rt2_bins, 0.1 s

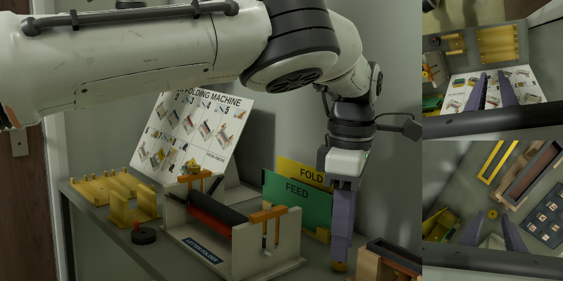R 609 -319 787, 0 0 -100, -95 -31 0, 40. L 616 196 983, 0 0 -100, 21 98 0, 24. Base. Camera -12 -613 1140, 71 65 -27, 68 -74 0

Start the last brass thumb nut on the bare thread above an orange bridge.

0 128 128 122 128 128 128 175 128 128 128 128 128 128 206 128 128 128
